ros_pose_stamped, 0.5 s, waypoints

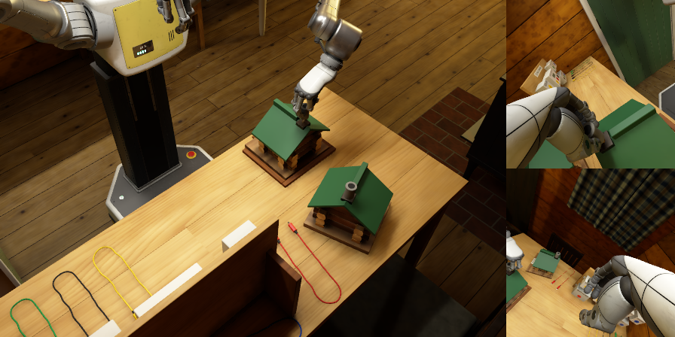R 467 -118 582, 0 0 -100, 100 1 0, 27, tips 15 29 134, 25 72 135, 7 72 135, -11 44 71. L 600 195 219, -1 -3 -100, -1 100 -3, 17, tips 16 -33 134, 26 -65 135, 7 -67 135, -11 -46 60. Base. Camera 1281 -606 1194, -48 42 -77, 66 75 0
right_pose: {position: {x: 0.4670, y: -0.1175, z: 0.5817}, orientation: {x: 0.704, y: 0.711, z: 0.000, w: 0.003}}
right_gripper: {position: 0.0272}
right_thumb: {thumb_x: 0.0150, thumb_y: 0.0289, thumb_z: 0.1338}
right_index: {index_x: 0.0254, index_y: 0.0723, index_z: 0.1350}
right_middle: {middle_x: 0.0069, middle_y: 0.0724, middle_z: 0.1353}
right_ring: {ring_x: -0.0108, ring_y: 0.0439, ring_z: 0.0710}
left_pose: {position: {x: 0.6001, y: 0.1950, z: 0.2190}, orientation: {x: 0.006, y: -1.000, z: 0.013, w: 0.003}}
left_gripper: {position: 0.0172}
left_thumb: {thumb_x: 0.0157, thumb_y: -0.0330, thumb_z: 0.1339}
left_index: {index_x: 0.0264, index_y: -0.0653, index_z: 0.1353}
left_middle: {middle_x: 0.0071, middle_y: -0.0675, middle_z: 0.1353}
left_ring: {ring_x: -0.0109, ring_y: -0.0463, ring_z: 0.0602}
base: {forward: 0.0000, left: 0.0000, turn_left: 0.000}

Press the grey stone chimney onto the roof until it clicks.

right_pose: {position: {x: 0.4668, y: -0.1176, z: 0.5817}, orientation: {x: 0.704, y: 0.711, z: 0.001, w: 0.002}}
right_gripper: {position: 0.0273}
right_thumb: {thumb_x: 0.0147, thumb_y: 0.0290, thumb_z: 0.1338}
right_index: {index_x: 0.0253, index_y: 0.0726, index_z: 0.1350}
right_ring: {ring_x: -0.0108, ring_y: 0.0442, ring_z: 0.0703}
left_pose: {position: {x: 0.6002, y: 0.1945, z: 0.2132}, orientation: {x: 0.006, y: -1.000, z: 0.002, w: 0.004}}
left_gripper: {position: 0.0022}
left_thumb: {thumb_x: 0.0167, thumb_y: -0.0574, thumb_z: 0.1254}
left_index: {index_x: 0.0235, index_y: -0.0538, index_z: 0.1313}
left_middle: {middle_x: 0.0062, middle_y: -0.0545, middle_z: 0.1294}
left_ring: {ring_x: -0.0108, ring_y: -0.0458, ring_z: 0.0604}
base: {forward: 0.0002, left: 0.0000, turn_left: 0.000}
